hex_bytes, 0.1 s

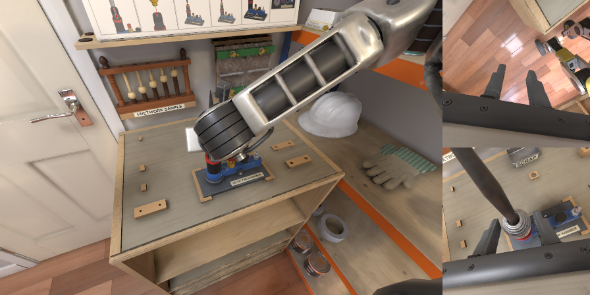R -22 290 322, -12 71 70, 99 1 16, 54. L -363 229 111, 0 100 0, 85 0 -53, 35. Base. Head -13 44. Camera 468, 0 69 72, 100 0 0

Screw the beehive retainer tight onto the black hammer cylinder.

7FE7FD7FF9847F8676833800800800800800800AE7800800800800800
